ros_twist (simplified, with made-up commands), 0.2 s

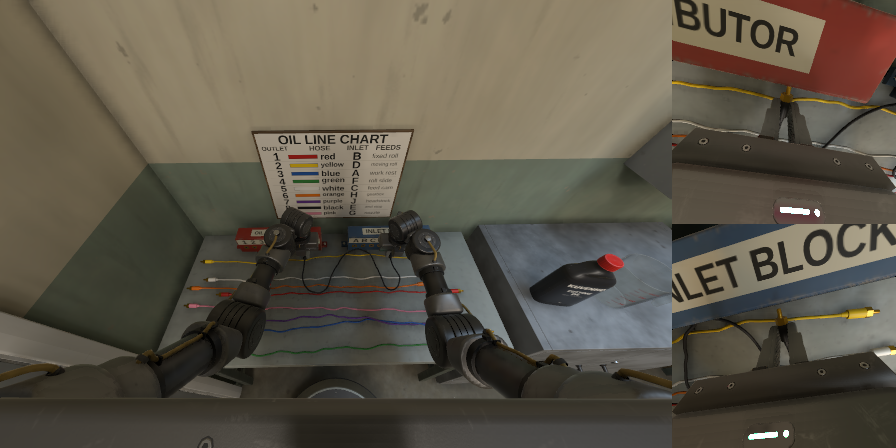R 589 -198 41, 17 0 -99, 2 -100 0, 12. L 583 115 39, 8 0 -100, 2 -100 0, 12. Base. Head 0 50. Camera 127 0 771, 64 0 -77, 0 -100 0

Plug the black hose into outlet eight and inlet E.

right_twist: {linear: {x: 0.000, y: 0.000, z: 0.000}, angular: {x: 0.00, y: 0.00, z: 0.00}}
right_gripper: {position: 0.000}
left_twist: {linear: {x: 0.001, y: -0.002, z: -0.001}, angular: {x: 0.00, y: 0.00, z: 0.00}}
left_gripper: {position: 0.000}
cmd_vel: {linear: {x: 0.000, y: 0.000}, angular: {z: 0.00}}
head: {pan: 0.00, tilt: 0.00}
